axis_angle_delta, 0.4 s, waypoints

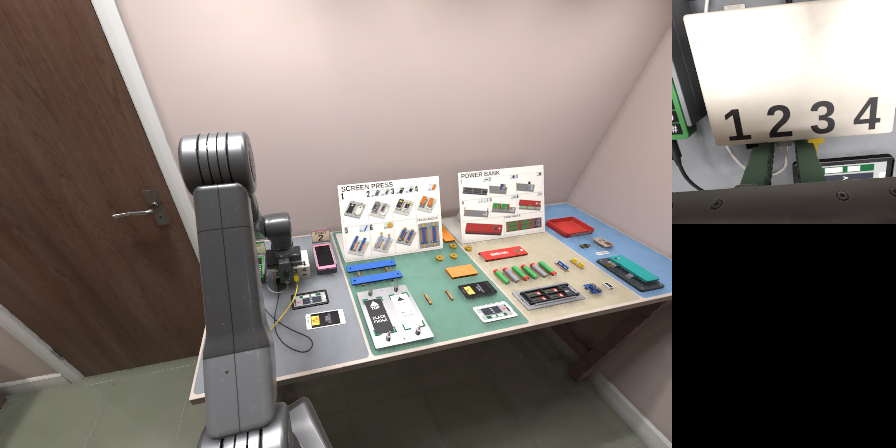R 534 -233 842, 0 0 -100, -34 -94 0, 20. Base. Camera -93 -47 1516, 70 -43 -58, -52 -85 0

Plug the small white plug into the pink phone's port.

position: 0.9 -1.2 5.2; rotation: -0.02 0.01 -1.00 11.6; gripper: 2.3
base: 0.0 0.0 0.0
